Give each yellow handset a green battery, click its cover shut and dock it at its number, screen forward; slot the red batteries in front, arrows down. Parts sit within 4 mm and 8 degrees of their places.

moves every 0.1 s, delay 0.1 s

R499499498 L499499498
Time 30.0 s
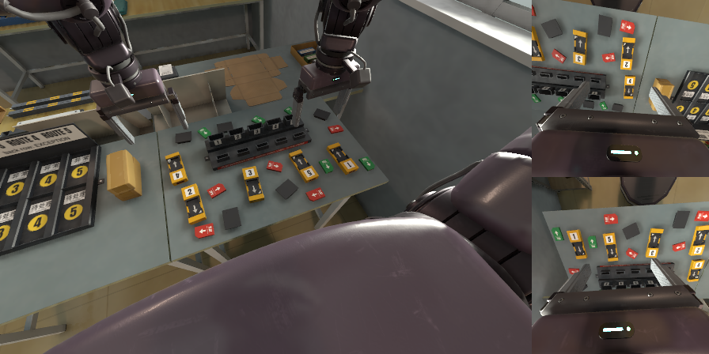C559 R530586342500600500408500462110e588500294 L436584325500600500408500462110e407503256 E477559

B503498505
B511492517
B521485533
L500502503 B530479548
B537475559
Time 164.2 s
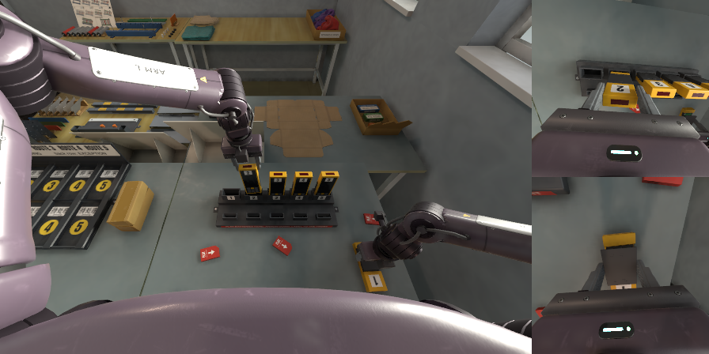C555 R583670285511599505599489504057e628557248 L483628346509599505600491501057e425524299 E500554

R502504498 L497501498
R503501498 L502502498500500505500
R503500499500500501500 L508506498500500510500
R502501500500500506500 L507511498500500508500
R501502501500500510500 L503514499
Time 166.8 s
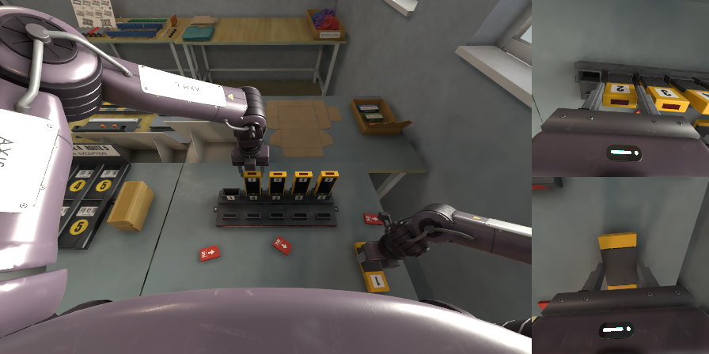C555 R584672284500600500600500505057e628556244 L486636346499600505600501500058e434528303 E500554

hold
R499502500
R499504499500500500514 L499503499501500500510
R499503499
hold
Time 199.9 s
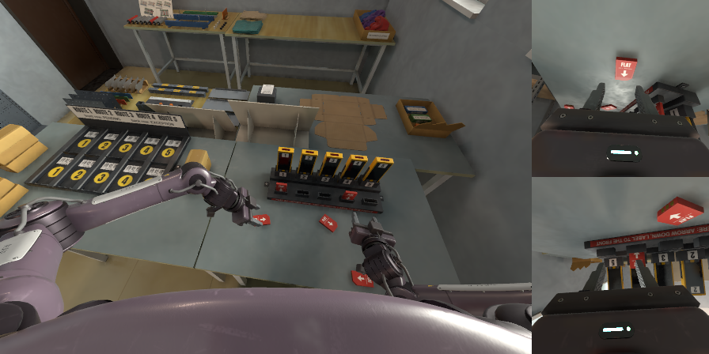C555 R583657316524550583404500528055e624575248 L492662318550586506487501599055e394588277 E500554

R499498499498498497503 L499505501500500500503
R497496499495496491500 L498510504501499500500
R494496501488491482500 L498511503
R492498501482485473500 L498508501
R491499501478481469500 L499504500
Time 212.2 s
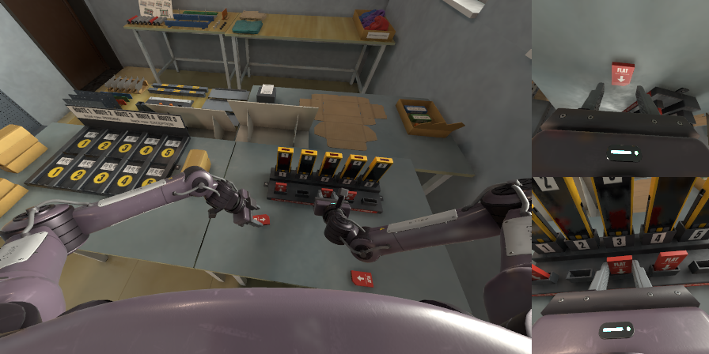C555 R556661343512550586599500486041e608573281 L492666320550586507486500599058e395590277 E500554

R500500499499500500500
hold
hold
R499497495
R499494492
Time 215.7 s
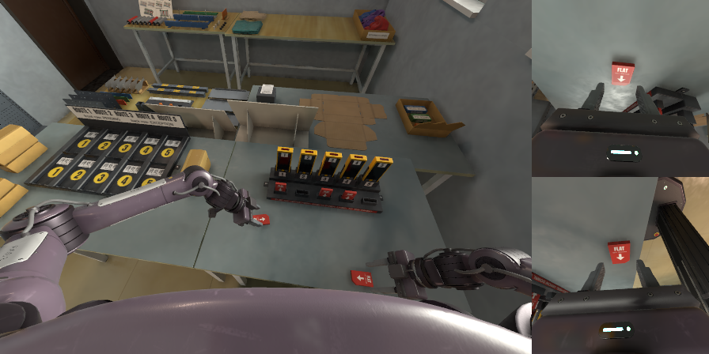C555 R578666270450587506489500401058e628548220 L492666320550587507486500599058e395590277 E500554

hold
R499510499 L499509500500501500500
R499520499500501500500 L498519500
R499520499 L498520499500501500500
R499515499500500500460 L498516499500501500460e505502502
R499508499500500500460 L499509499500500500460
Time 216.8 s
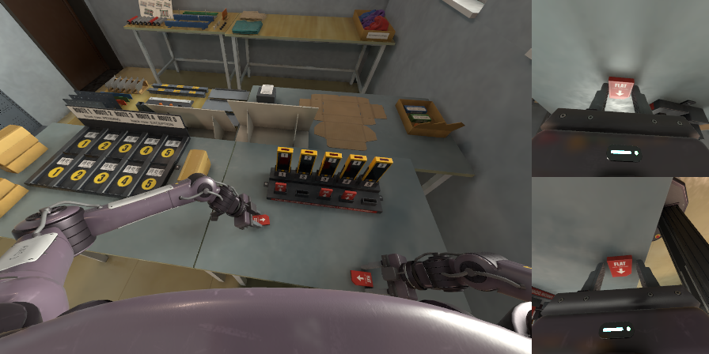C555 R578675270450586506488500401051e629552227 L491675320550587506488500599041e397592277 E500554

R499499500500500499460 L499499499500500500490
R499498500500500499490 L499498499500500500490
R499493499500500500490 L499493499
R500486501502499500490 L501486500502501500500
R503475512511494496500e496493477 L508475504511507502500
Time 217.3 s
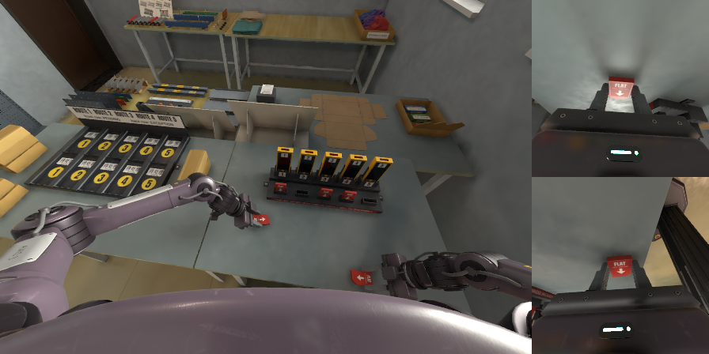C555 R578673270450587506489500401041e628550224 L491673320549587506488499599041e396591277 E500554

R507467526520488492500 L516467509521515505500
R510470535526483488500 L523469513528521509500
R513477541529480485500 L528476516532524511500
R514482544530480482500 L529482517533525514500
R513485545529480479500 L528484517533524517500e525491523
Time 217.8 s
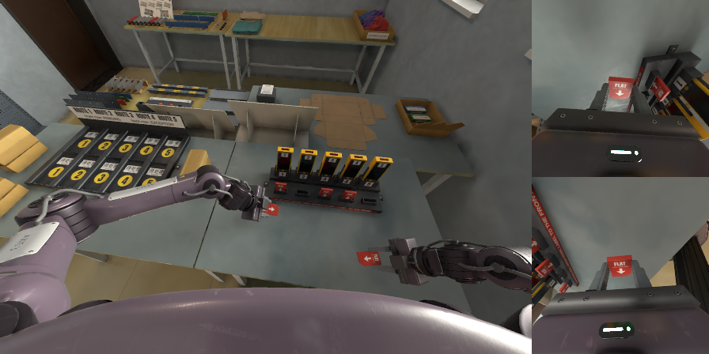C554 R583660286462588528516536408041e627546215 L501660327544586527520461590041e400588284 E500554

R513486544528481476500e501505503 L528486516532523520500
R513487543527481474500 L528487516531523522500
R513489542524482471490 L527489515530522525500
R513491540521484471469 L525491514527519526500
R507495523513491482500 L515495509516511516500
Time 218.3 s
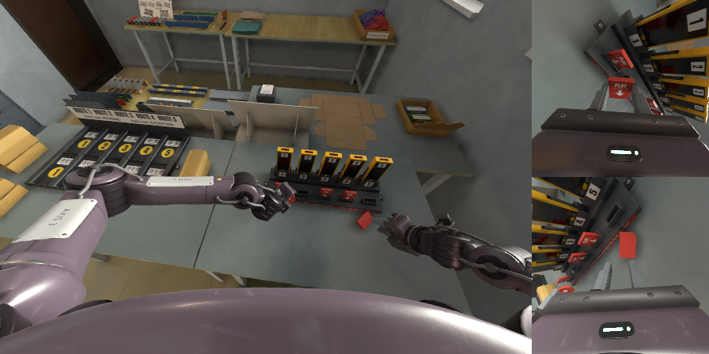C555 R591653313486576563572552453030e628549220 L519652337529573562576443531041e423580300 E500554

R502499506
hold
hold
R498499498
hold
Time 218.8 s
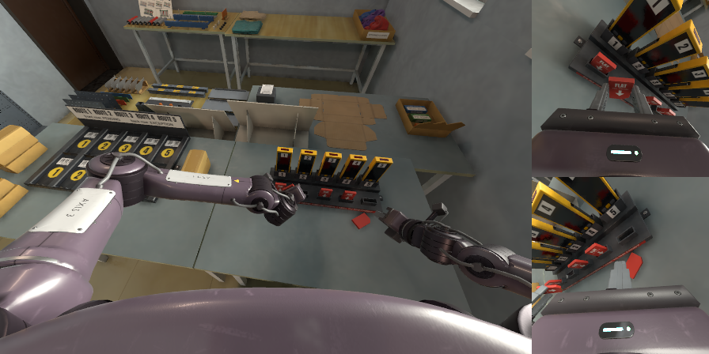C555 R592652316491572568579547461000e628549221 L521652338527570567583448521041e425579300 E500554

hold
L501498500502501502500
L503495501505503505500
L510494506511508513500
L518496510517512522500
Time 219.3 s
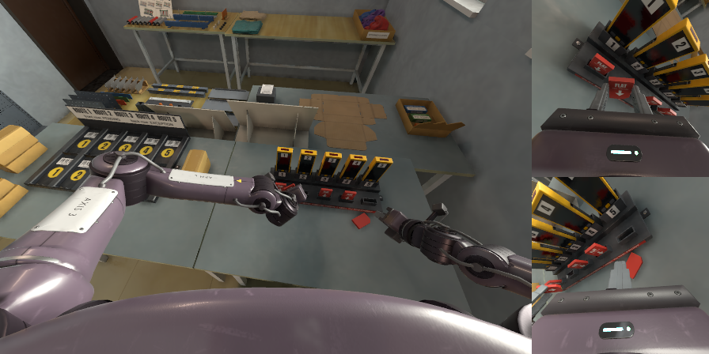C555 R592652316491572568579547461000e628549221 L522651339525567569587452515041e430577302 E500554

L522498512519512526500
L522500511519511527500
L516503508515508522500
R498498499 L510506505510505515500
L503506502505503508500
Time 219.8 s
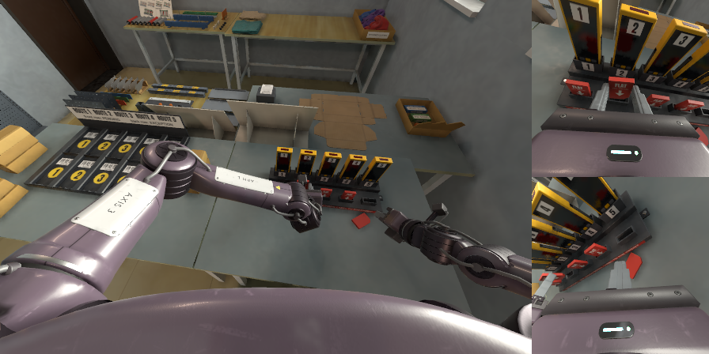C555 R592652316491572568579547460000e627549221 L533652345513552585599495488041e453575302 E500554

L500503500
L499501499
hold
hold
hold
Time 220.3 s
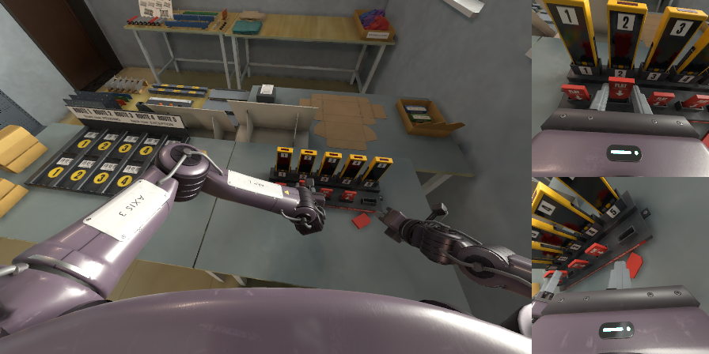C555 R592652316491572568579547460000e628549221 L534653346512550586599500486041e456575302 E500554

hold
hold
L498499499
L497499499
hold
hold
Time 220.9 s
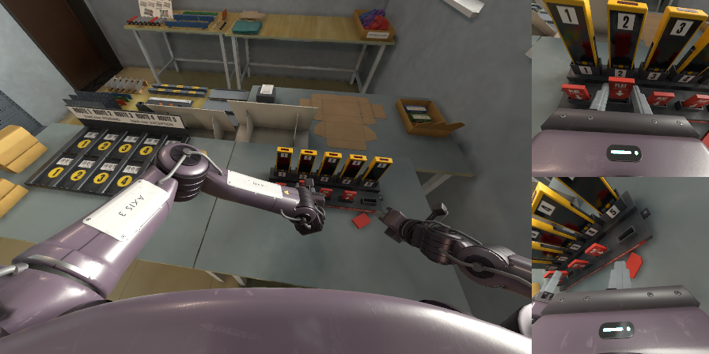C555 R592652316491572568579547460000e627549221 L533653346512550586599500486041e455575302 E500554

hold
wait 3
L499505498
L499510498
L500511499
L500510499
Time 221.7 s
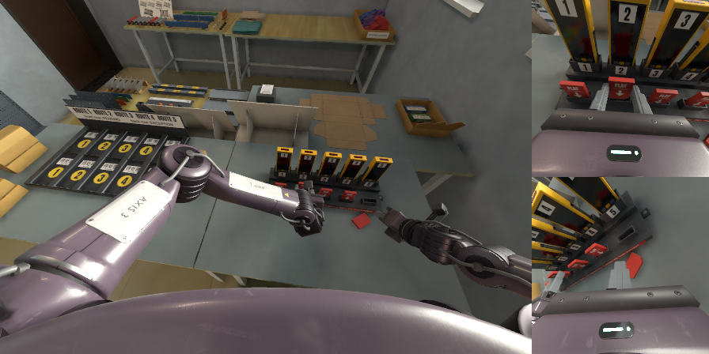C555 R592652316491572568579547460000e627549221 L534657346512550586599500486041e457576301 E500554

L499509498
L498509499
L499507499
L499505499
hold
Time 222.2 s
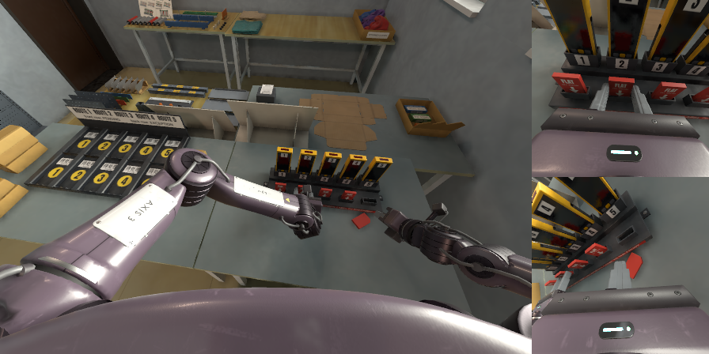C555 R592652316491572568579547460000e627549221 L534662346512550586599500486041e459578300 E500554

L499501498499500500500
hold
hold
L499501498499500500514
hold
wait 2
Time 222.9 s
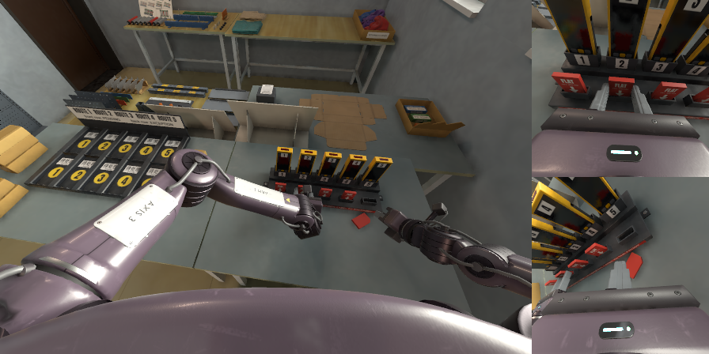C555 R592652316491572568579547461000e628549221 L534662346512550586599500486041e459578300 E500554

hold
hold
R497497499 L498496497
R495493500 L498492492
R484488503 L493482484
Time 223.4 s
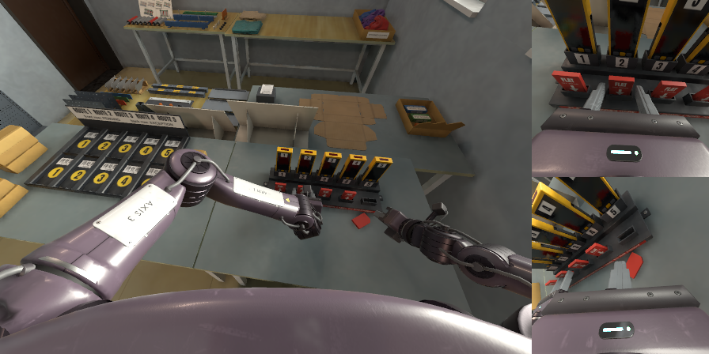C555 R591651316491572568579547460000e627549220 L533661344512551585599500486055e458578301 E500554

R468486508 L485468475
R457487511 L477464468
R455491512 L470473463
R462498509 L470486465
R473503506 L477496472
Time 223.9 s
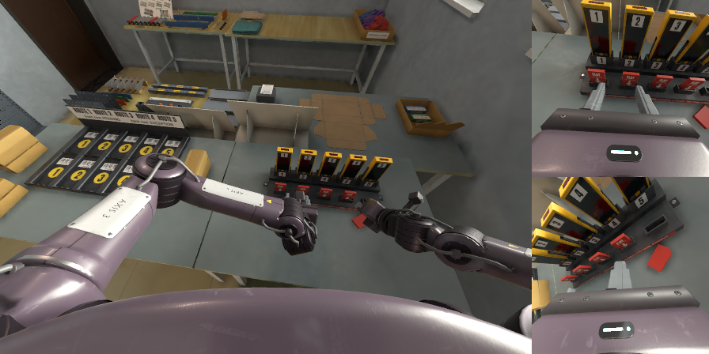C555 R572646322491572568579547461000e629554232 L522647328512551585599500486055e440583300 E500554

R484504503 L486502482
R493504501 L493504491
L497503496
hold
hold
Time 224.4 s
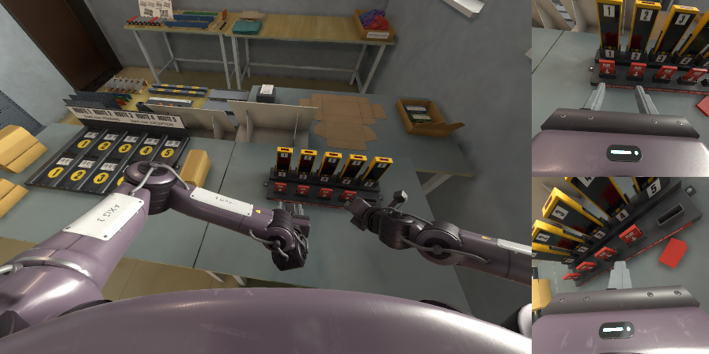C555 R567648323491572568579547460000e628556237 L518648323512551585599500486055e437585299 E500554

R498499499
hold
B500500495
B501501481
B502501464
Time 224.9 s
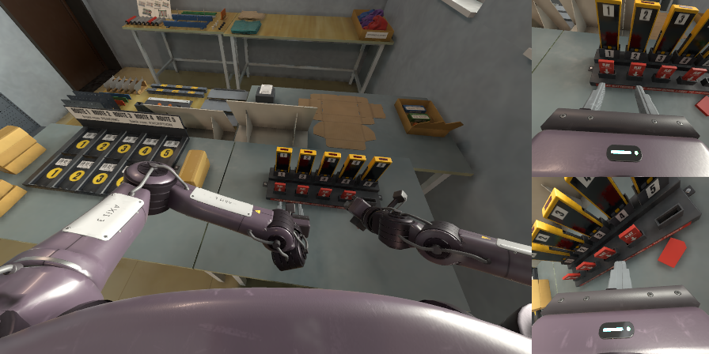C555 R567648323491572568579547460000e629556237 L518648323512551585599500486055e437585299 E500554

B502502454
B501502457
B501501471
hold
hold
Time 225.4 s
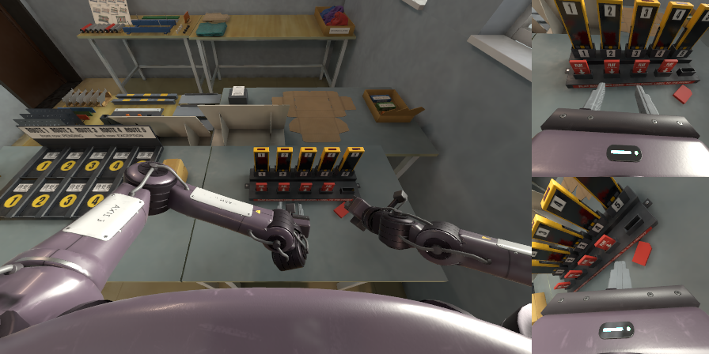C555 R567648324491572568579547461000e628556238 L518648323512551585599500486055e436585300 E500554

hold
hold
hold
hold
hold
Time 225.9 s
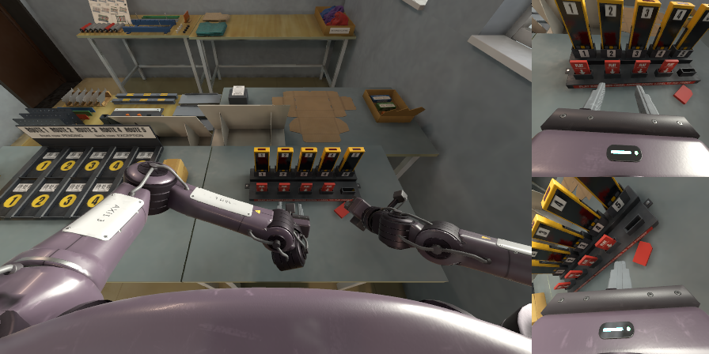C555 R567648323491572568579547461000e628556237 L518648323512551585599500486055e437585299 E500554

hold
R499499500500498496540 L494496500
R500499500500494491540 L487492500
R500501501500487481540 L471491500
R501503502500480471540 L455492502
